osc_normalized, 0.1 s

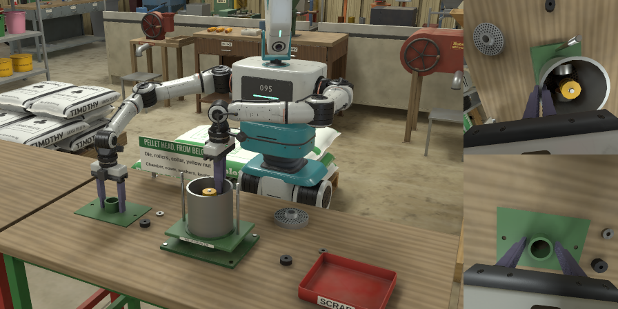R 543 -418 20, 0 0 -100, -5 100 0, 76. L 491 9 170, -2 -1 -100, 100 6 -2, 7. Base. Camera 1768 793 879, -80 -47 -37, -50 87 -1

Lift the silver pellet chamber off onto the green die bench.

[0.000, 0.000, 0.000, 0.000, 0.000, 0.000, -0.18, 0.000, 0.002, 0.095, 0.000, 0.000, 0.000, 1.00, 0.000, 0.000, 0.000]
